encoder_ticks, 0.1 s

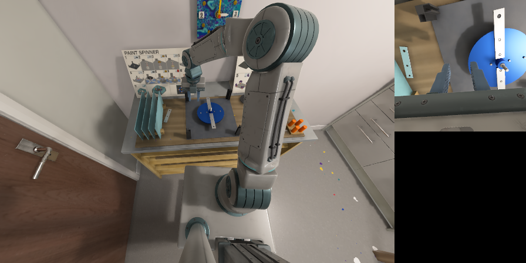R joints 0 28 31 103 -18 54 37, 514 197 135, 0 0 -100, 2 -100 0, 35. Torso joints 515. Base. Camera -9 153 660, 51 3 -86, 5 -100 0
2053,2369,2404,3216,1845,2666,2473,35,515,0,0,2048

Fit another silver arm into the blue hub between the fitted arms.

1991,2388,2417,3182,1837,2683,2582,35,514,0,0,2048
